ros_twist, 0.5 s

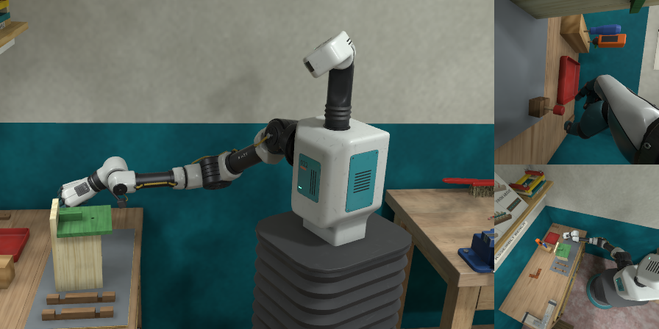R 505 -689 113, 25 -67 -70, 95 32 3, 29, tips 15 16 125, 15 77 125, 6 44 74, -10 41 66, -21 39 59. Base. Camera 965 1036 954, -52 -77 -36, -84 54 4

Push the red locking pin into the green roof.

twist: {linear: {x: -0.002, y: -0.005, z: -0.009}, angular: {x: -0.02, y: 0.01, z: 0.02}}
gripper: {position: 0.024}
thumb: {thumb_x: 0.000, thumb_y: 0.010, thumb_z: 0.000}
index: {index_x: 0.000, index_y: -0.008, index_z: 0.000}
middle: {middle_x: 0.000, middle_y: 0.000, middle_z: 0.000}
ring: {ring_x: 0.000, ring_y: 0.000, ring_z: 0.000}
little: {little_x: 0.000, little_y: 0.000, little_z: 0.000}
cmd_vel: {linear: {x: 0.000, y: 0.000}, angular: {z: 0.000}}
